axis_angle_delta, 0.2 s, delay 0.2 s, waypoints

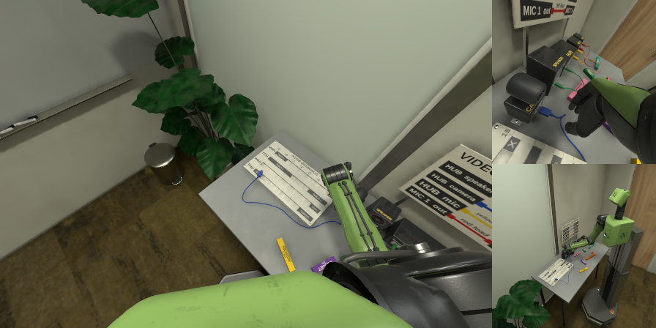R 328 -407 93, 12 -5 -99, -84 -54 -7, 26, tips 15 26 124, 23 67 126, 7 68 126, -10 40 66. Base. Head -9 57. Camera 118 -11 845, 53 -8 -84, -15 -99 0

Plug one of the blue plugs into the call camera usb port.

position: 0.0 0.0 0.0; gripper: 2.7; thumb: 0.0 0.0 0.0; index: 0.0 0.0 0.0; middle: 0.0 0.0 0.0; ring: 0.0 0.0 -0.1
base: 0.0 0.0 6.1
head: 0.1 0.0
